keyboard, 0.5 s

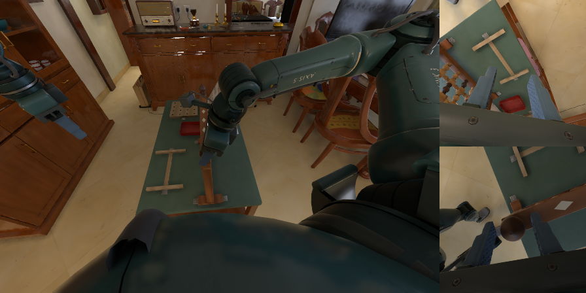R -42 315 259, -36 93 4, 7 -1 100, 48. L -396 269 303, 8 99 10, -79 0 61, 44. Base. Head -24 48. Camera 651, 0 74 67, 100 0 0

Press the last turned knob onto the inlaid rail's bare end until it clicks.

R> d7 r48 s10
